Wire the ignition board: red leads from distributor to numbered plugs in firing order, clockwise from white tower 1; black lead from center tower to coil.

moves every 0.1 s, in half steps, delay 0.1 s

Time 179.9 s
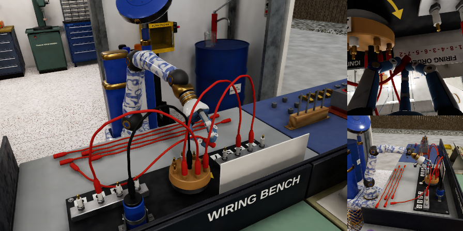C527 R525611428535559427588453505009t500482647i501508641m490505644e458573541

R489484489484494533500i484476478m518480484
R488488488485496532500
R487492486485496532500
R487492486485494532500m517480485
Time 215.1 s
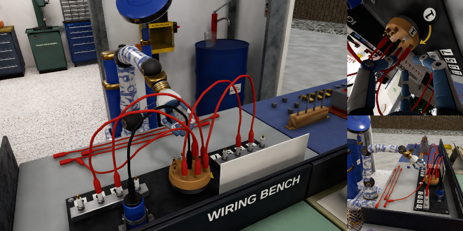C527 R503606438540567437575516565038t500473646i523514646m477514646e442571550

R464490513525526487500
R463494511526528489500
R463496509524528490500
R462496508522528491500
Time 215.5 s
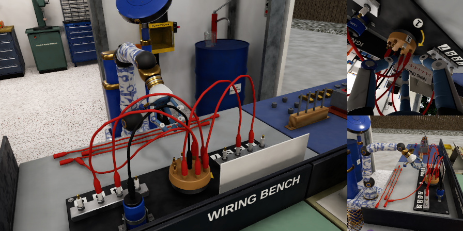C527 R495604441534575443587498549038t500473646i523514646m477514646e442570550

R462498508522528491500
R462500508522530491500
R461502506522530491500
R460502504520530491500
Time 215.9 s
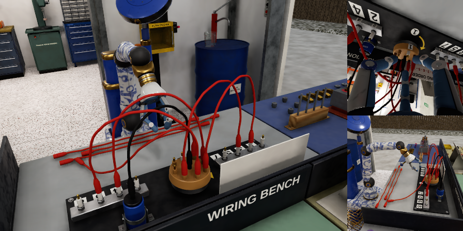C527 R487604443528581448595485528038t500473646i523514646m477514646e442571550

R461504501521530493500
R461504501521532493500
R461506501519532494500
R461506501519532494500
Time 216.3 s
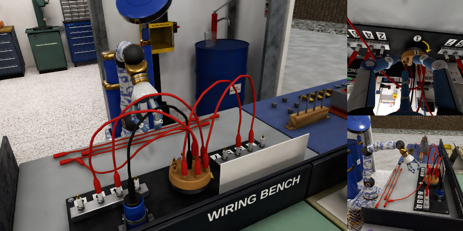C527 R478605444522587455597477503038t500473646i523514646m477514646e443571548

R461506499517532495500
R461506499517534495500
R461506499517534495500
R462508497516534497500
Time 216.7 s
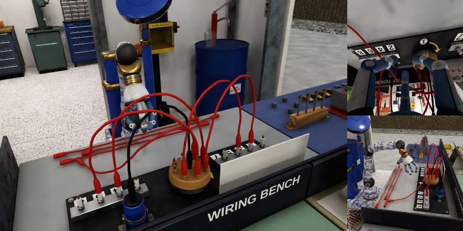C527 R470606444516591462594474477038t500473646i523514646m477514646e444571545

R462510497516534497500
R470506500513526499500
hold
hold
